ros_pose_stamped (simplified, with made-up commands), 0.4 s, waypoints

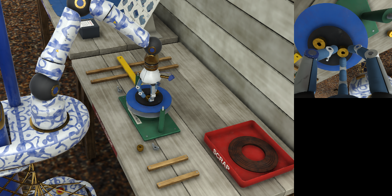R 495 -18 138, 0 0 -100, -91 -41 0, 29, tips 0 -23 146, 19 11 147, -20 11 147. Base. Camera -40 -1127 1063, 34 72 -61, 92 -39 6
pose: {position: {x: 0.4954, y: -0.0179, z: 0.1378}, orientation: {x: 0.841, y: -0.541, z: 0.001, w: 0.001}}
gripper: {position: 0.0287}
thumb: {thumb_x: 0.0000, thumb_y: -0.0227, thumb_z: 0.1459}
index: {index_x: 0.0188, index_y: 0.0109, index_z: 0.1470}
middle: {middle_x: -0.0197, middle_y: 0.0112, middle_z: 0.1466}
base: {forward: 0.0000, left: 0.0000, turn_left: 0.000}

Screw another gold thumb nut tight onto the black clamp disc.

pose: {position: {x: 0.4949, y: -0.0178, z: 0.1412}, orientation: {x: 0.996, y: -0.091, z: 0.001, w: 0.001}}
gripper: {position: 0.0315}
thumb: {thumb_x: 0.0000, thumb_y: -0.0239, thumb_z: 0.1464}
index: {index_x: 0.0213, index_y: 0.0122, index_z: 0.1463}
middle: {middle_x: -0.0211, middle_y: 0.0121, middle_z: 0.1466}
base: {forward: 0.0009, left: 0.0007, turn_left: 0.000}
